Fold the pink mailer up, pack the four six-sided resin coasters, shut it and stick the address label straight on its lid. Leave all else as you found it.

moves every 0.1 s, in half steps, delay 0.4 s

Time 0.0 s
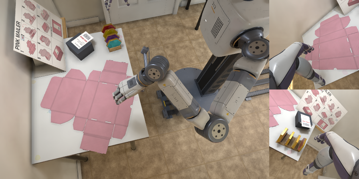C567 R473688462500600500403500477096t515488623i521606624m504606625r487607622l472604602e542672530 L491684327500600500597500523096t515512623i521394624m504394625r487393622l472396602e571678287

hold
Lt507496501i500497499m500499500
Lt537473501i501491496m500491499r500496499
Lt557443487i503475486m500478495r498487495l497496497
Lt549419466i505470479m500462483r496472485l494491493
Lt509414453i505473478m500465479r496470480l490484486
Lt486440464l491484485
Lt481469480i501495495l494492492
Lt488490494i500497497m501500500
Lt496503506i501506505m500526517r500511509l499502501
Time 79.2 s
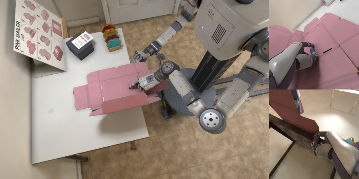C567 R495754401437540434472408471000t532578594i529608622m506540564r490538558l478537555e587728489 L506741358479598494593522529000t533422594i529386620m506460564r490463559l478463555e576685294

R492436463547472470500i500507498
R488452456544470475500e297406524 Li498526506
R483470453538470481500i501508497e326420489 Li498526506
R481482449530470484500i502508497e364442464 Li498527506
R484496451523476488500i502509497
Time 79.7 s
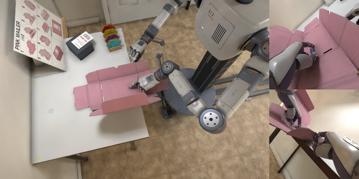C567 R494737398461573444461431438000t532578594i528604623m506540564r490538558l478537555e567715510 L506741358479598494593522529000t533422594i529387620m506460564r490463559l478463555e576684294

R485504454518480492500i503510496
R479496486515480493500i503509496 Li497527506
R465474522515480493500i503507496 Li497528506
R450460552517482494500i502504498
R441456563520484496500
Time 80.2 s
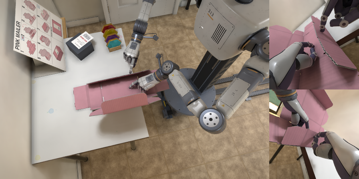C567 R492731388485591461471458414000t532578594i527609622m506540564r490538558l478537555e528697508 L506740358479598494593522529000t533422594i529389621m506460564r490463559l478463555e576684294

R441460557520488496500i500503499 Li497528506
R449470544518492496500i500501500 Li497529506
R466484526511496496500i499495502
Ri498493503
R496502499502500499500 Li497529505
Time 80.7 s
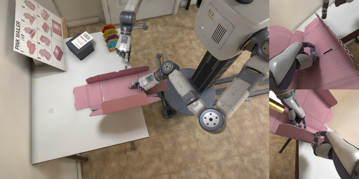C567 R483725397493596472482471406000t532578594i530616619m506540564r490538558l478537555e517681510 L506740358479598494593522529000t533422594i529389621m506460564r490463559l478463555e576684294

Ri499497501
Li497530505
hold
hold
hold
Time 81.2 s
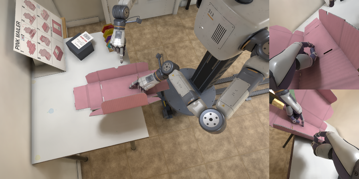C567 R477720403496598480486480403000t532578594i529611621m506540564r490538558l478537555e515677510 L505740358478597494593522529000t533422594i529389621m506460564r490463559l478463555e576684294

hold
Rt500499502
Rt499487514i498499501m500499510r500498504
Rt494457530i495498502m499508537r500497524l502495510
Rt489430528i494495503m499536555r498523556l500505539
Rt487432515i495496502m499558547r497560557l495536553
Rt488450500i497498501m499551523r498564535l495571533
Rt492474495m500529504l496557509 Li497530506
Rt496489497m500516499r500517498l496531493
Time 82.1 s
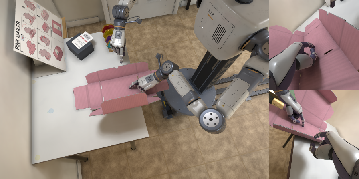C567 R477721403496598480485480403008t530552618i525609623m505541590r490533575l479533561e515677510 L505740358478597494593522529000t533422594i529390621m506460564r490463559l478463555e576684294

Rr500510498l499510495
hold
R497502499r500504500 Li497530505
hold
R491500486502496499500t500510501i500485501m500488500r500488500l500493504
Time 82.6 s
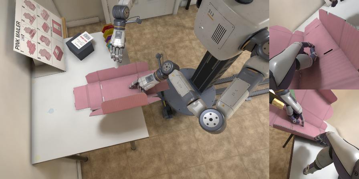C567 R477720403496598480485480403096t515488623i521606624m504603625r488601622l473601604e515677510 L505740358478597494593522529000t533422594i529390621m506460564r490463559l478463555e576684294

R481494460504486501500t500511501i500484501m500487500r500488500l500492505
R466488429509472501500t500514501i500487500m500487500r500489500
R456484403515454499500t500512500i500489500m500488500r500488500l500492503
R456482399516450499500t500512500i500494500m500488500r500488500l500489503
R465484412515462499500t500510500i500495500m500494500r500489500l500489501
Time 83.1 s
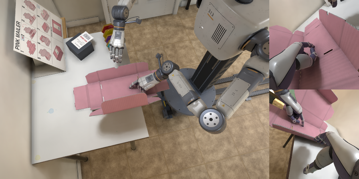C567 R476720402497598481487481403089t515494624i521596626m504599625r488599622l472600604e514678509 L505740358478597494593522529000t533422594i529390621m506460564r490463559l478463555e576684294

R475490443509478501500t500504500i500496500m500495500r500495500l500498500
R488498475504490501500t500503500r500497500l500501499
R494502496t500507500i500496500l500499499
Rt500502500i500499500l500498500
Rt501508499i500495500m500497500l500498500 Li497529505
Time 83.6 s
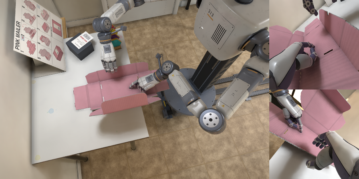C567 R466716380502600492521492403056t515511624i521583625m504583625r488582622l473583610e499686478 L505740358478597494593522529000t533422594i529391622m506460564r490463559l478463555e576684294

Rt500498500i500501500m500499500
hold
R499508498t500503500i500495500m500495500r500495500l500497500
R499520496t500504500i500495500m500495500 Li496528505
R500532494t500505500i500495500m500495500r500495500l500497500
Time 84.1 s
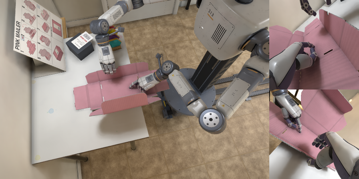C567 R466716379502600493524493403047t515517624i521578625m504580625r488580622l473583610e497685473 L505740358478597494593522529000t533422594i529391622m506460564r490463559l478463555e576684294

R500536494t500504500i500495500m499495500r500495500l500497500
R500534494i500495500r500495500l500497500
R498532494t500504500i500495500m500495500r500495500l500497500
R500528494t500504500i500495500m500495500r500495500l500496500
R500516494t500504500i500495500m500495500r500495500 Li497528504
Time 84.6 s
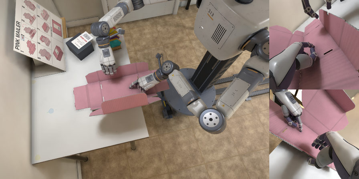C567 R466720378502600493523493403038t515520624i521573625m504574625r488575622l473579610e497687472 L505740358478597494593522529000t533422594i528390621m506460564r490463559l478463555e576684294

R500506494t500504500i500495500m500495500r500495500l500496500
R500502494t500504500i500495500m500495500r500495500l500496500
R500502494t500504500i500494500m500495500r500495500l500496500
R498500494t500502500i500494500m500495500r500494500l500495500 Li497529505
R500500494t500499500i500494500m500495500r500494500l500495500
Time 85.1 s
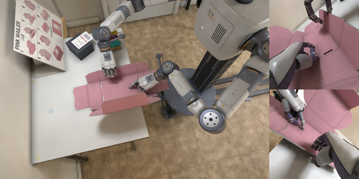C567 R466726377502600493524493403026t515525624i521566626m504567625r488567622l473574610e498690471 L505740358478597494593522529000t533422594i528390621m506460564r490463559l478463555e576684294

R500502494i500494500m500495500r500494500l500494500
R500502494i500494500m500495500r500494500l500494500
R500502494i500495500m500495500r500494500l500494500
R500502494m500495500l500494500
R499502492t500509498i500496498m500499499r500495500l500489500 Li497530506
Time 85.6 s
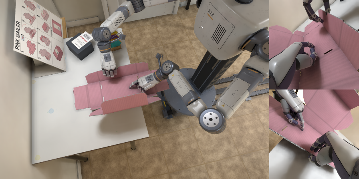C567 R466726376502600493524493403014t515528625i521556626m504558625r488558622l472566610e498690470 L505740358478597494593522529000t533422594i529390621m506460564r490463559l478463555e576684294

Rt501520495i499491496m500498498
R500502494t503530489i499486493m501496497
R500502494t503529487i499486493m501494497
R499502492t503528488i500483492m500494498r501494497l501498499
R498502492i501481491r501493496
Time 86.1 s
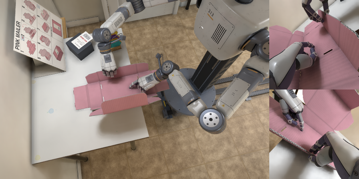C567 R467726375502600493524493403008t515528624i521550625m504552625r488551622l472556610e498690469 L505740358478597494593522529000t533422594i529390621m506460564r490463559l478463555e576684294

R499504492t504527488l500499500
Rr501494497 Li497530505
R499504496r501495498
hold
hold
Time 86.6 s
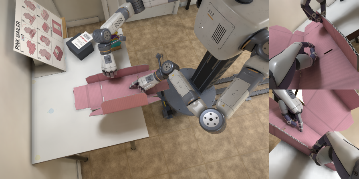C567 R467726373502600493524493403000t515536623i520548625m504549623r487548622l473549609e498690468 L505740358478597494593522529000t533422594i529390621m506460564r490463559l478463555e576684294

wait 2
L511486496499500492500
L513446494497500499500e498470486
L511416490i497525503e498454480
R499504496503502501500 L508408487i501490499e498448480
R498502469514502504500 L515426487498498501500t499499499i503477496e503458482
R499498437528504508500 L523454488494494506500e505480488
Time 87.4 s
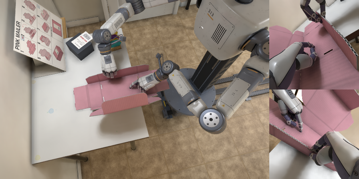C567 R467726373502600493524493403000t516535623i521547624m504548623r487548622l472549609e498690468 L506739358479597494593522529000t533422594i528398624m506460564r490463559l478463555e576684294

R498498410535504510500 L539484485487484513500i501486496e499506503
R497500400535506510500 L556502484483476518500e495526512
R497500400523506505500 L565506487490486520500i500496499e516524497
R498498404509506503500 L561502487500500519500e541512476
R499500406501506502500 L541502489504504511500
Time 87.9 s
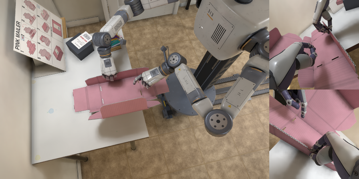C567 R467726367500600502523502403000t516535623i521548625m504548623r487547622l472549609e495688460 L510720355476597491592526530000t533422595i528397623m506460564r490463559l478463555e577674289

R499504408
R496510430501504502500
R497514457503504503500
R498512482t502529487i498481490m501496497
L500502500
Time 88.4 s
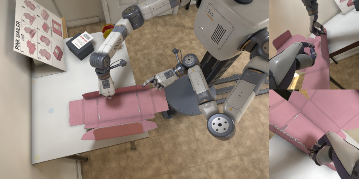C567 R466725343497598519518519403000t516535623i521547625m504548623r487547622l472549609e495680429 L523720351463591484584541536000t532422595i529390621m506460564r490463559l478463555e582678287

hold
hold
hold
hold
hold
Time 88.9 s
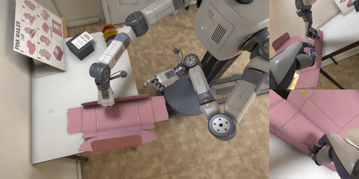C567 R465726332496598520515521403000t516535623i521547624m504548623r487547622l472549609e499677416 L524720351462591484584541536000t532422595i529390621m506460564r490463559l478463555e582678287

L497502497
hold
L497502497
hold
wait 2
R495510512486500496500
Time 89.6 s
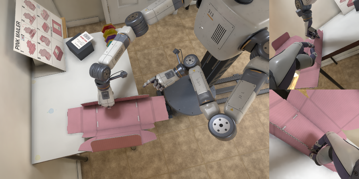C567 R465726332496598520515521403000t515535623i521547624m504548623r487547622l472549609e499677416 L523721351463591484584541536000t532422595i529390621m506460564r490463559l478463555e582678287

R495510518473500494500 L497506499
R494510519478500497500 L499526498500502500500
L501548496500504500500
L503554484e523516493
L505546471500502500500e529504484
L507528451500504500500e548484467
L508512434499510498500e572464451
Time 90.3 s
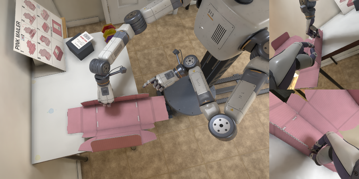C567 R465726334498600508516508402000t515535623i521547624m504548623r487547622l472549609e498681424 L523722351462591484584541536000t532422595i529390621m506460564r490463559l478463555e583679286

L494500418503520495500e589438444
L473496410503530491500i499501500e590422447
L449492416504540486500e569412461
Rt501528487i498480489m500497499r502496498 L433488431505548482500
L422486454502550480500
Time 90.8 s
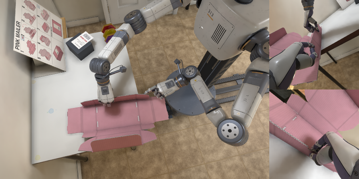C567 R465726334498600507516507402000t515535623i521547625m504548623r487547622l472549609e498682424 L525732342462591486586541531000t532422595i530390621m506460564r490463559l478463555e593678280

L419484476501546483500
L426486499500538487500i499498499
Rr500498499 L443490512501530491500
L466494513501518496500
L490498503499504498500
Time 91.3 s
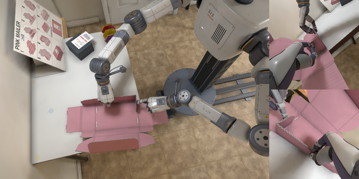C567 R465726333498600507516507402000t515535623i521547625m504548623r488546621l472549609e498682424 L513730324472596500596528499000t532422595i529392622m506460564r490463559l478463555e606658272

L525496488499484498500e526504489
L555486480499466498500i501499500e553514481
Re498498507 L575470490500456500500e562510478
L577460504500456500500i501499500
L559472500501470502500
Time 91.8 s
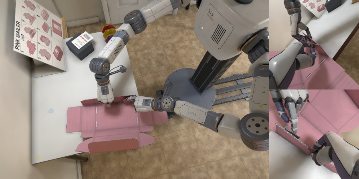C567 R465726334498600507516507402000t516535623i521547625m504548623r488546621l472549609e498682424 L502728326479598505595522478000t532422595i528391621m506460564r490463559l478463555e594646276

L547498483501486502500
L555526455502496506500i500501500
L571546433504502511500
L585558420504502513500e644540497
L587560417503500516500e642536510
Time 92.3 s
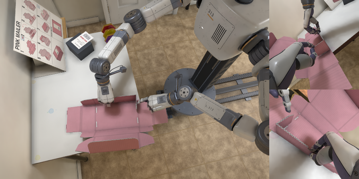C567 R465726333498600507516507402000t515535623i521547625m504548623r488546621l472549609e497681425 L517721324478598498597522507000t532422595i529389621m506460564r490463559l478463555e607648271

L568554425503502516500e617528517
L551548431501506516500
L530538436499512515500
L503530444494518515500
L478518459492522513500
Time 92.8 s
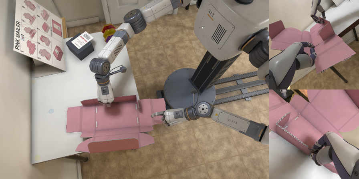C567 R465726333498600507516507402000t515535623i521547625m504548623r488546621l472549609e497681425 L534729309470595500595530510000t532422595i529390621m506460564r490463559l478463555e637656269

L476510478494514508500
hold
hold
hold
Ri498479488
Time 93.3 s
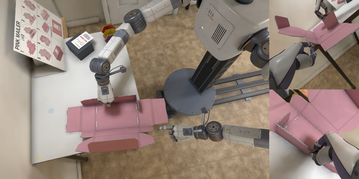C567 R465726333498600507516507402000t516535623i521547625m504548623r488546621l472549609e497681425 L541739293456590503590544498000t532422595i529390621m506460564r490463559l478463555e650663273

hold
hold
L498500501
hold
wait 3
Le508510504
